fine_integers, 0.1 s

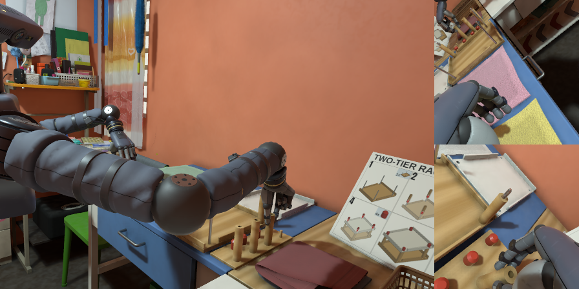R 634 -392 86, 0 0 -100, 94 35 0, 13, tips 15 30 124, 24 55 125, 6 60 125, -9 40 59, -21 40 53. L 489 245 103, 0 0 -100, -4 100 0, 50, tips 15 -15 124, 21 -79 125, 4 -79 125, -12 -80 122, -28 -82 109. Base. Camera -44 -883 432, 67 72 -18, 74 -67 7
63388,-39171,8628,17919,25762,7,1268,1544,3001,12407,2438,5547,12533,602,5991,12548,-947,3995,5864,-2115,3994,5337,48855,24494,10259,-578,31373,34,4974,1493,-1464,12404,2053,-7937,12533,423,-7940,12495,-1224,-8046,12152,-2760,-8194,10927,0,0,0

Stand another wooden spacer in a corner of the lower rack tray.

63390,-39136,10130,17918,25760,13,0,1606,4333,12041,2276,4911,12310,559,5205,12227,-951,4093,5761,-2104,4069,5224,48849,24495,10263,-578,31372,32,4986,1483,-1484,12402,2057,-7917,12532,421,-7926,12494,-1227,-8027,12150,-2760,-8229,10914,-1,-1,0
